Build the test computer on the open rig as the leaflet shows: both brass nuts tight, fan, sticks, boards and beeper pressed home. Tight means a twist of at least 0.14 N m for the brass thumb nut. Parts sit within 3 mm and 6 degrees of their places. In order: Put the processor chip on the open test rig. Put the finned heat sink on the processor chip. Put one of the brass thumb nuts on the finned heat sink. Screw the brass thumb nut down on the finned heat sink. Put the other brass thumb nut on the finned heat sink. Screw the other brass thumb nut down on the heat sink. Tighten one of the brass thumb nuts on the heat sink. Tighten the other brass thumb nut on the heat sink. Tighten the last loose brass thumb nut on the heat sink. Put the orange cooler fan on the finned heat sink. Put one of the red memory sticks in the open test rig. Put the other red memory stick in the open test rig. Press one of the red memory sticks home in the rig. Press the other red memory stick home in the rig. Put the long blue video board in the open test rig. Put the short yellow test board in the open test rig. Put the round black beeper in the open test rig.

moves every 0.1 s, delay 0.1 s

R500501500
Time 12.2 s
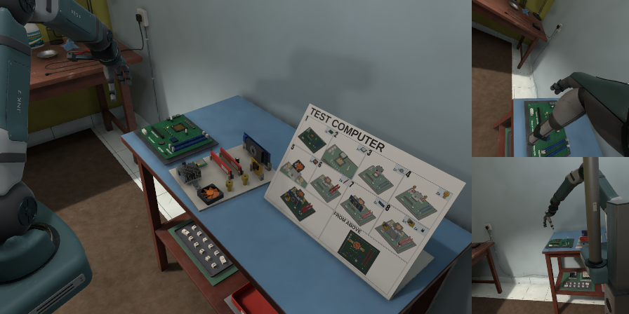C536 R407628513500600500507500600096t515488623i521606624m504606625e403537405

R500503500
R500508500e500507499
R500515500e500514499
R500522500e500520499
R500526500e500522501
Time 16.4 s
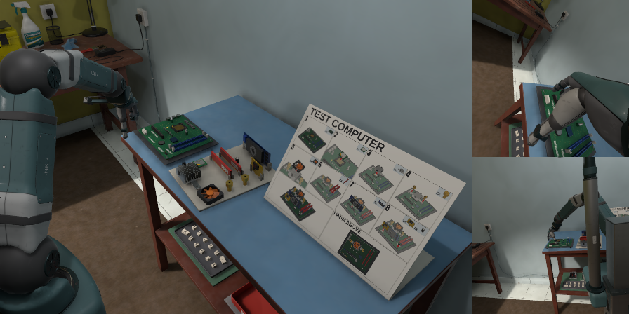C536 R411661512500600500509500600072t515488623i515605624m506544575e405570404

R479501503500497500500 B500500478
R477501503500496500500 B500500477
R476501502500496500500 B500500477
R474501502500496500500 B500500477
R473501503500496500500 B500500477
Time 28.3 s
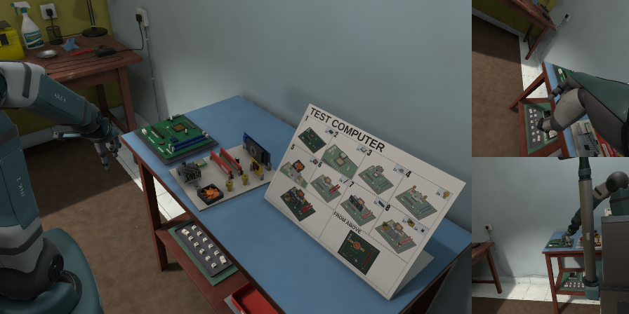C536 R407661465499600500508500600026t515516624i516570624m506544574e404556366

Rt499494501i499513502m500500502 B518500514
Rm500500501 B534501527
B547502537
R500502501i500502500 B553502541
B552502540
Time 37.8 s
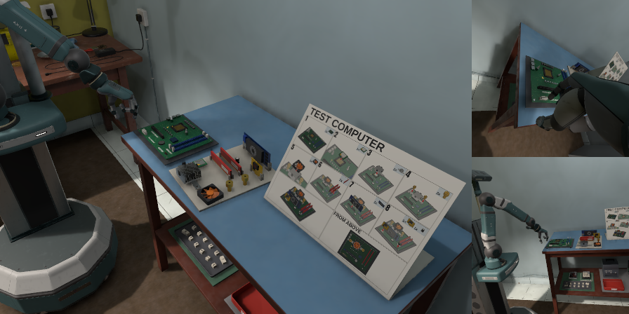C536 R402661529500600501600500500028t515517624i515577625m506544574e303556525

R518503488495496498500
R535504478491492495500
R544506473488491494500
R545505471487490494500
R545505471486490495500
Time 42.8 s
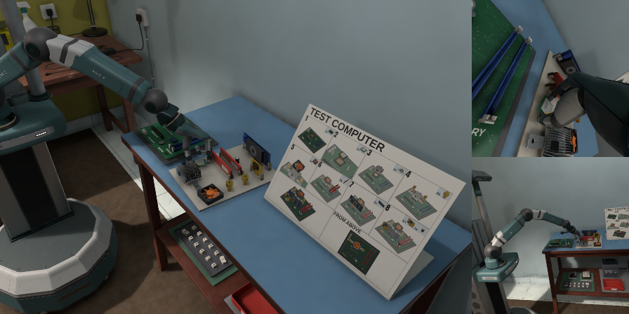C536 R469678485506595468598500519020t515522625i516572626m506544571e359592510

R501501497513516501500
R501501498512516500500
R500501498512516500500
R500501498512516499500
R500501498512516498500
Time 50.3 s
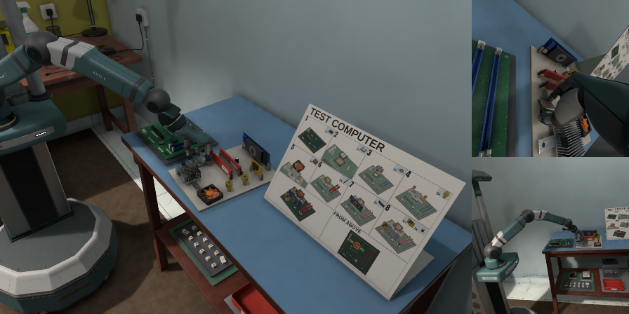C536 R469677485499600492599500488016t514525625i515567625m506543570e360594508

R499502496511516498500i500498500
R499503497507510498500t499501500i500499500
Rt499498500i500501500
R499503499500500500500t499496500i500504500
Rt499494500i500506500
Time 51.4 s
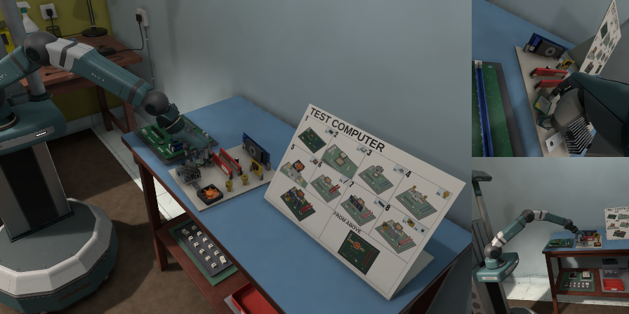C536 R469678484501600504595500470027t515518625i516576625m506543574e360594507

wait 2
R500494500
R500487500499499500500
R499480499496495501500
R499477499494492502500
R499484500
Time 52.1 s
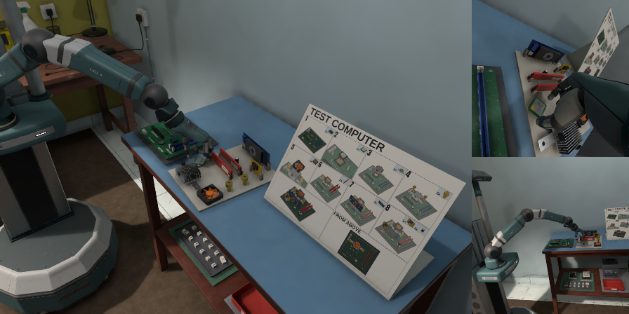C536 R469671484500600501597500475027t515518625i516576625m506543574e359592507

R500494500499498500500
hold
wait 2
Rt500497500i499505501
Rt500488501i499514501
Rt501478500i500523500
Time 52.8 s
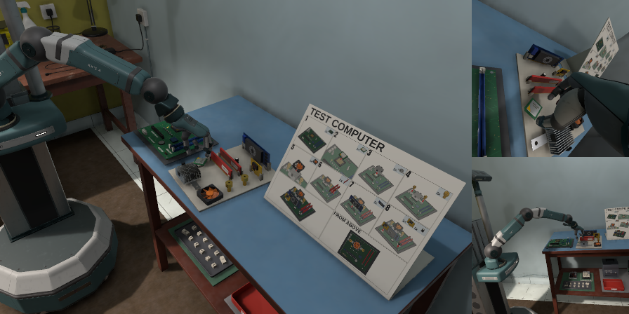C536 R469668484500600498597500478028t515517625i515577626m506543574e358591508

Rt501475498i501524497
Rt501481497i501516497
Rt500490498
hold
hold
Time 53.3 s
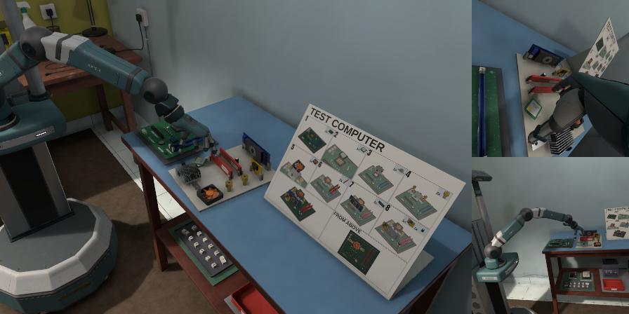C536 R469668484500600498597500478071t515488623i516606624m506543574e358591508

hold
hold
R500511500499498501500t500515501i499483500
R500519500498497501500t500516500i499482498
R500516500t500514498i500485495
Rt500510493i501486484
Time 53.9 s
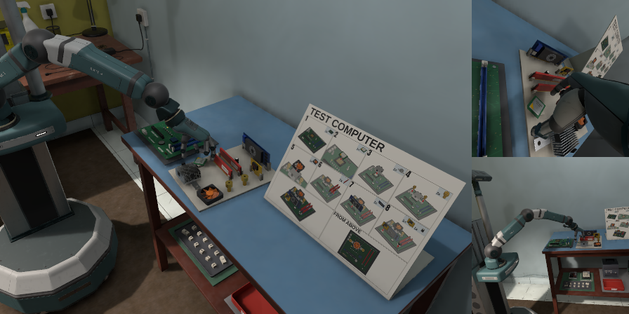C536 R469673484499600497598500480047t515503623i515587622m506543574e359593508

Rt500512485i501488486
R500501500t501510486i501492490
Rt500506490i500498497
Rt500504495i500499499
B495500500
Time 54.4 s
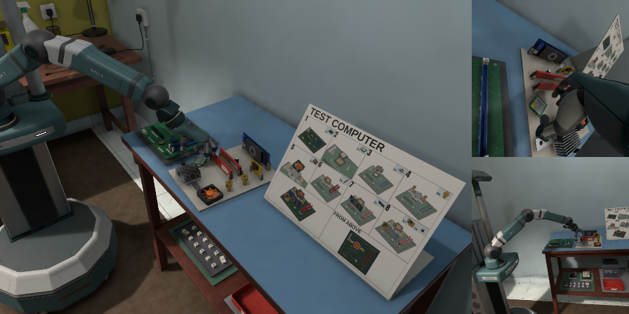C536 R469673484499600497598500480028t516516608i516575608m506543574e359593508

Rt500501499i500498499 B482500498
Rt500501500i500500501 B466500496
Ri500501500 B454500495
Ri500501500 B448500494
B449500494
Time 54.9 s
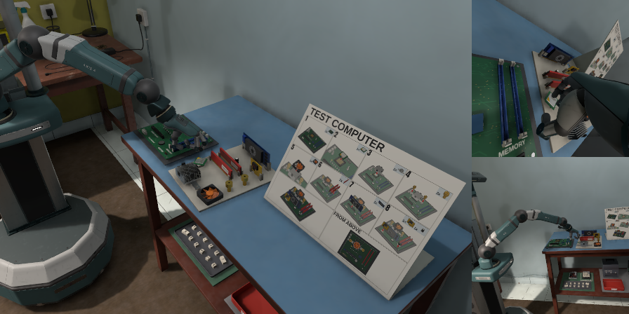C536 R459673494499600497598500479025t516519606i516575608m506543574e351593517

B458500495
B472500497
hold
hold
hold
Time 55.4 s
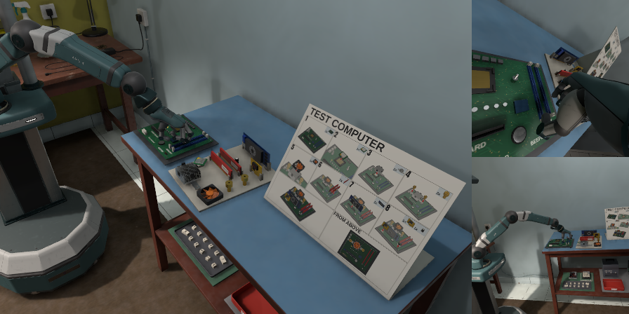C536 R448673504499600497598500478025t516519606i516575607m506543574e339593530

hold
hold
hold
R500500500
R500493500
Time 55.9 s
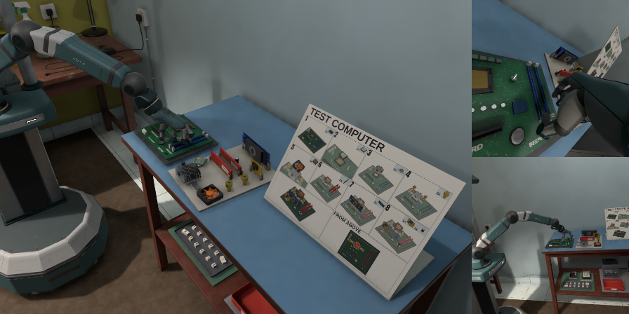C536 R449673504499600497598500478025t516519606i516575607m506543574e340593530

R500487500
R499490500
hold
hold
hold
hold
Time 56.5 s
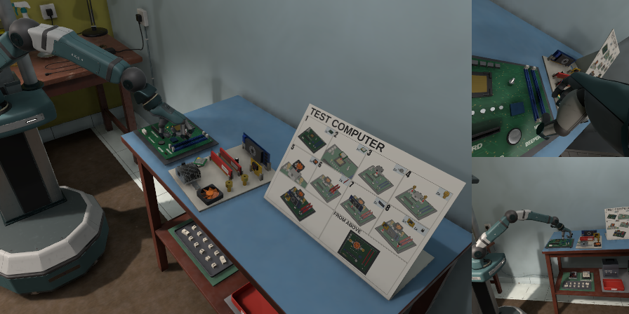C536 R449669504499600497598500478025t516519606i516575607m506543574e339591530

hold
R500501499
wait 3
B504500500
B516500500
B532500500
B546500501
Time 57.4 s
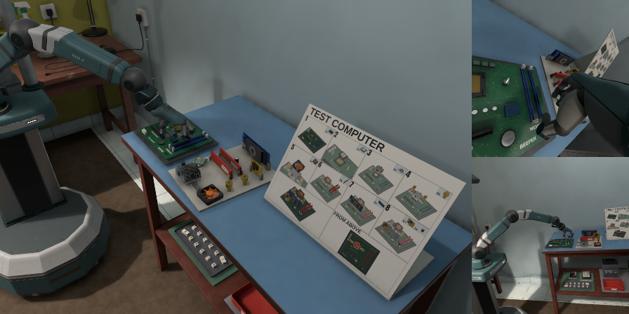C536 R451669500499600496598500478025t516519606i516575607m506543574e340591528

B553500501
B552500502
B545500501
B533500501
B516500501
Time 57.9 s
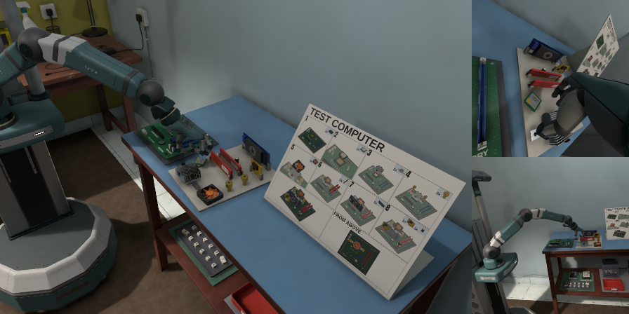C536 R467670480499600497598500478025t516519606i516575607m506543574e356591508

hold
hold
hold
hold
hold
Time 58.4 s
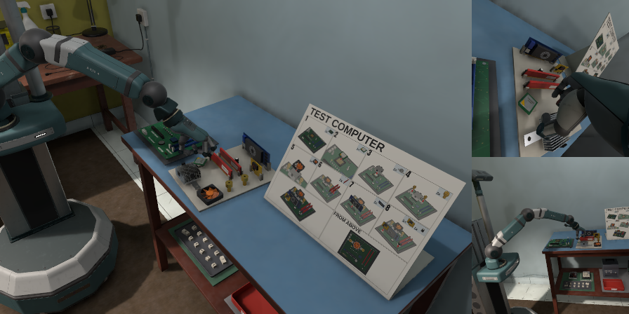C536 R468670479499600497598500479025t516519606i516575607m506543574e358591505

hold
hold
R502509510504504499500t500501500i500499500
R503515519507508498500m500500498
R503513515506506498500m500501500
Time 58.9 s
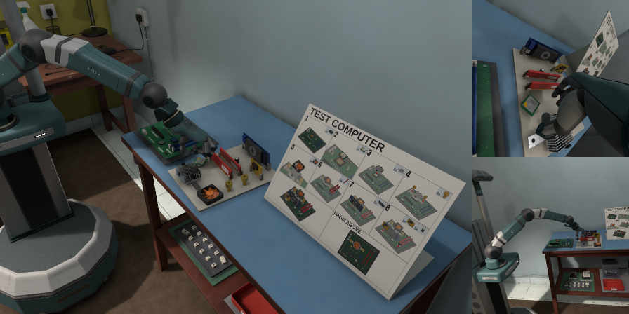C536 R469672482500600500597500475024t516519606i516575607m506543574e359592505

R501505505m500500501
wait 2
Rt501499500
hold
R500501501
hold
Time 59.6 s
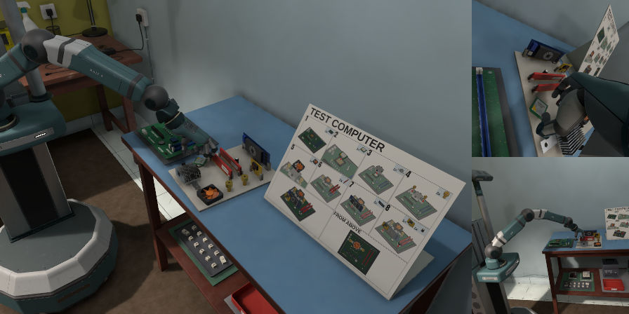C536 R469673484501600504596500471024t517520606i516574607m506543575e359592507

hold
hold
R500509501
R500517502
R500517501
R500511500
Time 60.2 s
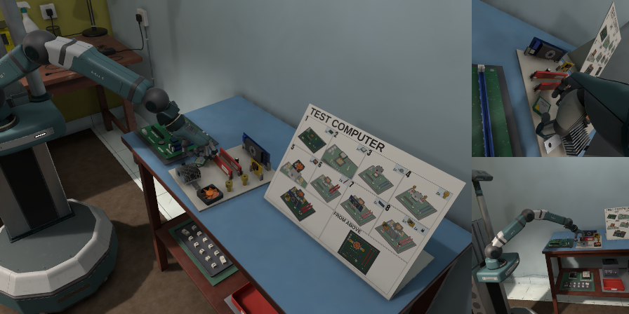C536 R470677485501600504596500471024t517519606i516574607m506543575e360593507

R500507500
R500507500
R500505500
hold
hold
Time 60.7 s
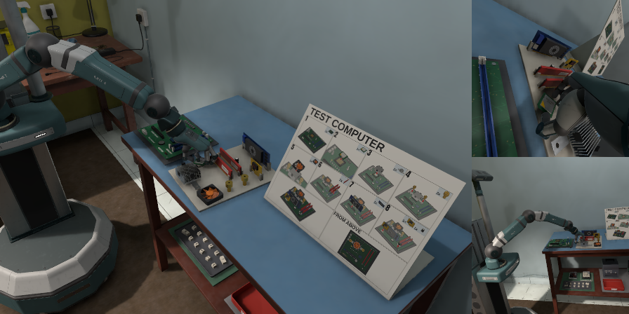C536 R470681485501600504596500471024t517519606i516574607m506543575e361595506

Rt500504500i500495500
hold
Ri500495500
Rt500502500i500495500
Rt500500499i500498499m500500499
Rt500502499i500497499m500500498
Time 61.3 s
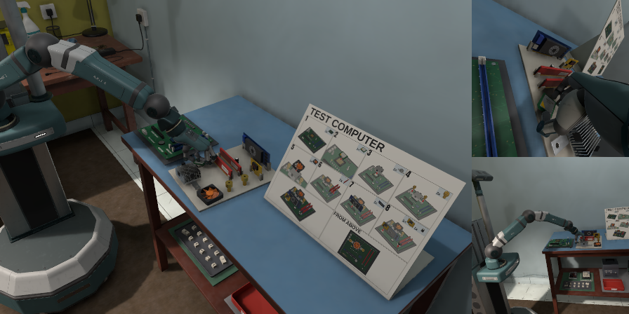C536 R470681485502600504596500471019t517522607i517569608m506543575e361595506

Rt500503499m500500497
Rt500504499i500496499m500500497
Rt500504499i501496499m500500497
hold
Rt500505498i501495498m500500497
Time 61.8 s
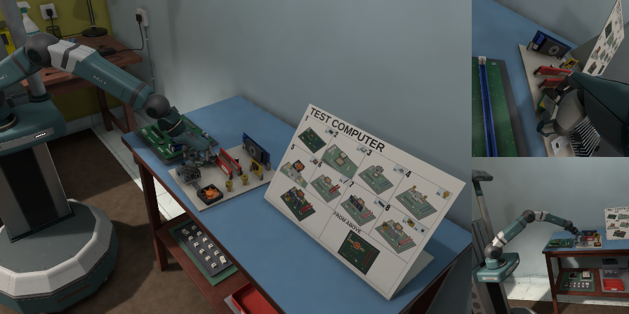C536 R470681485502600504596500471019t517522607i517570608m506543570e361595506

Rt500504499
hold
hold
R500501500
R500500500
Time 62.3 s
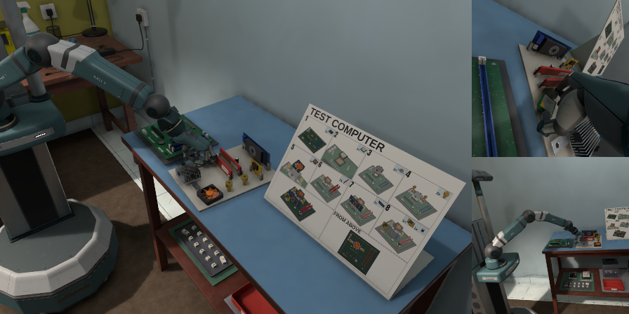C536 R470681485501600504596500471019t517522607i517569608m506543568e361595506

hold
R500499500
R500498499
R500495499
R500491500t501505498i501494498m500501499
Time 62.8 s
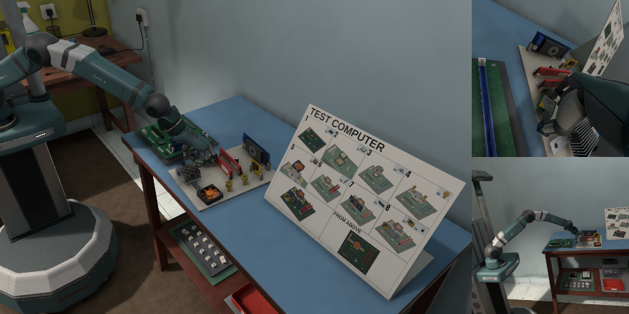C536 R470680485501600504596500471019t517523607i517569608m506543568e361594507

R500483500
R500471500t501507498i501493498m500501498
R499472500
R499486500t500508497i501492497m500500498
hold
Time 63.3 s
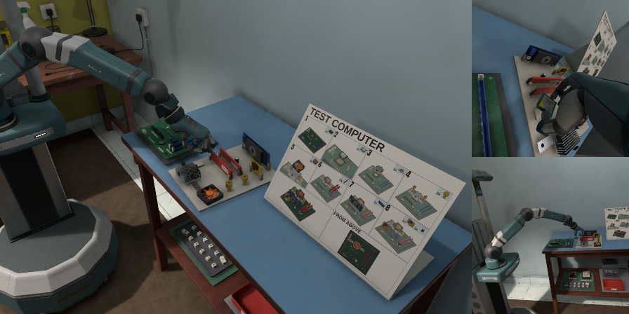C536 R469668485502600504596500471019t517523607i517569608m506545566e358590507

R500501500
Rm500500498
Rt500505498i501495498m500500499 B502500500
Rt500503498i501496499m500500501 B509500500
Rm500500503 B518500500
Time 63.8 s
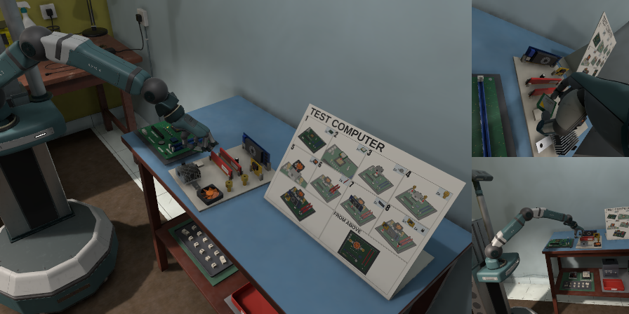C536 R470668484502600504596500471019t517523607i517569608m506544564e359590506

B529500501
Rm500500503 B538500501
B546500501
B553500500
B559500500
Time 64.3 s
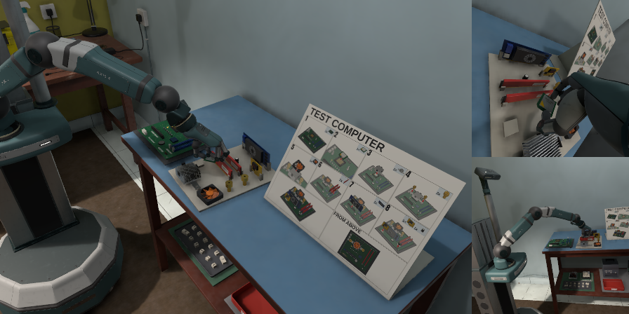C536 R481668470502600504596500471019t518523607i517570608m506544568e368590494

B564500501
B568500501
B570500501
B570500500
B569500501
